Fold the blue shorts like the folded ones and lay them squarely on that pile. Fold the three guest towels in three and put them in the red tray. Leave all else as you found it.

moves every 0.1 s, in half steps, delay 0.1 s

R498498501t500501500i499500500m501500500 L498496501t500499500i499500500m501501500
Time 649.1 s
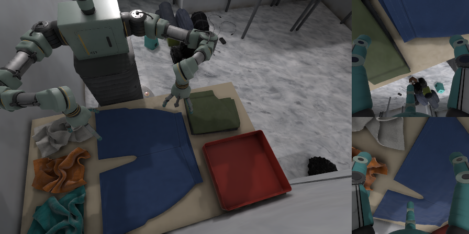C564 R408688328500600500596500526142t500418647i571541647m429541647e339639339 L514693367500600500404500474142t500582647i571459647m429459647e545649428

R497498504500498500500t500509500i492496500m508496500 L498498501500498500500t500491500i492505500m508505500
R498500505500496500500t500512500i490494500m510494500 L498498501500496500500t500488500i490506500m510506500
R496502509500490500500t500511500i491494500m509494500 L496500500500490500500t500489500i490506500m510506500
R496504514500484500500t500508499i491495499m509495499 L496502500500484500500t500492500i491505500m509505500
R496508518500478500500t500506500i491495500m509495500 L496504497500478500500t500494500i490506500m510505500
R496512523500472500500t500505500i491495500m509495500 L495506496499472498500t500495500i490506500m510505500
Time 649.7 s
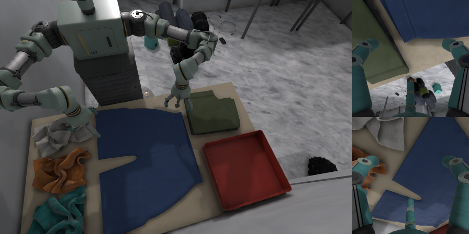C564 R407689329500600500595500531121t500431647i559534647m441534647e338639339 L513694367499600500405500469121t500569647i559466647m441466647e545650428

R496514527500466500500t500506500i490494500m510494500 L495508496499466498500t500495500i491505500m510505500
R495514528500464500500t500507500i490494500m510494500 L495508496500464500500t500493500i490506500m510506500
R496514530500462500500t500508500i490494500m510494500 L495508496500462500500t500492500i490506500m510506500
R496514530500462500500t500508500i490494500m510494500 L494508494500462500500t500492500i490506500m510506500
R496516530499462498500t500508500i490494500m510494500 L494510494500462500500t500492500i490506500m510506500
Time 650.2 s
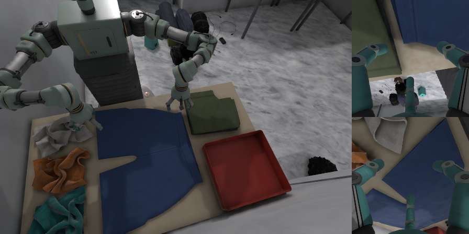C564 R407692335499600500584501554092t500441647i545526647m455526647e337640339 L513696365500600500416500446092t500559647i545474647m456474647e545652427

R496516530499464498500t500508500i490494500m510494500 L495508496500464500500t500492500i490506500m510506500
R496514530500464500500t500508500i496497500m504497500 L495508496500464500500t500491500i495502500m504503500
R497514529500464500500t500511500i495497500m505497500 L495508496500464500500t500490500i495503500m505503500
R497514529500462500500t500512500i496498500m504498500 L496508493499462498500t500488500i497502500
R496516530502462499500t500501500i498499500m502499500 L494510494499462498500t500499499i497502499m503502499
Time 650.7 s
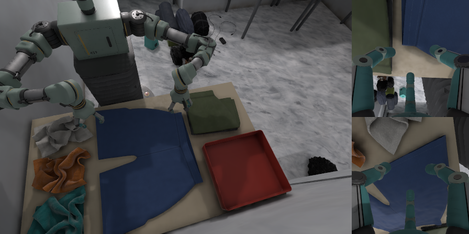C564 R407696341500600499565501576067t500454647i534519647m466519647e337641339 L512698364500600500435500424067t500546647i534480647m466480647e544655425

R495514528502462499500t500507498i487493496m513493496 L494510494500462500500t500492498i487507496m513507496
R495514528500464500500t500504500i499500500m501500500 L495508496500464500500t500495500i499500500m501501500
R496514530500464500500t500509499i492495498m508495498 L495508496500464500500t500491499i493504498m507504498
R496516530500464500500t500514497i488493496m512493496 L495508496500464500500t500486497i488507496m512507496
R496516530500462500500t500500501i504502501m496502501 L495508496500462500500t500500501i504498501m496498501
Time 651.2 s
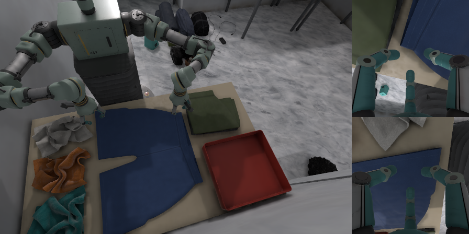C564 R406700347500600500541500591050t500464646i527516646m473516646e336642339 L512701362500600500459500409049t500535646i527484646m473485646e543658424

R496514530500462500500t500497501 L495508496500462500500
R497514529500462500500t500493502 L495510496500462500500t500507502
R496514530500464500500 L496510493499464498500
R496516530500464500500 L496510493499464498500
R496514530500464500500 L494508494500464500500e495506491
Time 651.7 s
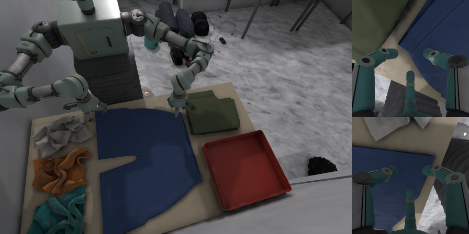C564 R406704353500600500512500599054t500465647i530517647m470517647e337643339 L511704361500600500488500401054t500535647i530483647m470483646e542661422

R496514527500462500500 L495508496500464500500e497500495
R496514527500464500500 L495508496500464500500e496500493
R496512525500466500500 L495506496500466500500e496506493
R496510523500472500500 L496506497500472500500
R498508517500478500500 L496504497500480500500
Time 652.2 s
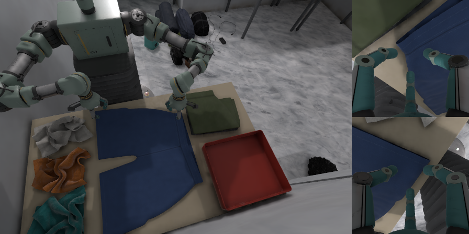C564 R405707359500600500484500599055t500465647i531518647m469518647e339644339 L511706359500600500516500401055t500535647i530482647m470483647e541662421

R497504511500486500500 L497500499500486500500
R497502506 L497500499
L498498501499496498500
hold
hold
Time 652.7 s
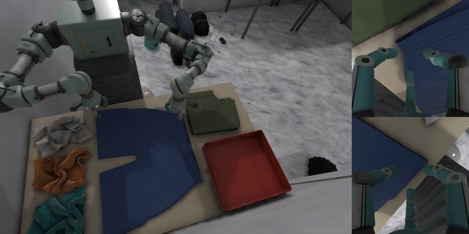C564 R405709361500600500474500597055t500465647i531518647m469518647e339644339 L511707359500600500526500404055t500535647i530482647m470483647e541663421

hold
hold
L496496502
R497496504 L495494503
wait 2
R496496502
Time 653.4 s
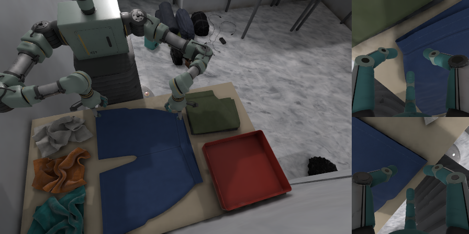C564 R405709362500600500474500597055t500465647i531518647m469518647e339644339 L510707359500600500526500404055t500535647i530482647m470483647e541663421

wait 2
R499504503 L498504501
R503512505 L496512500
R505524509501498497500 L495524498
R506530511 L494530497
R505534513 L494536497
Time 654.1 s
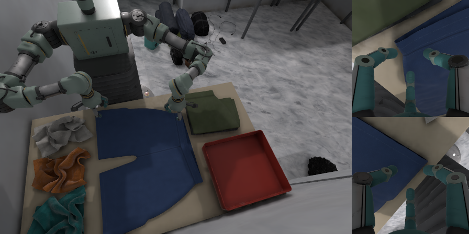C564 R406711362500600500474500596055t500465647i531518647m469518647e340646339 L510709359500600500526500404055t500535647i530482647m470483647e541664421

R507534512 L494536497
R506530511 L494530497
R504522507 L495522498
L496512500
R499504503
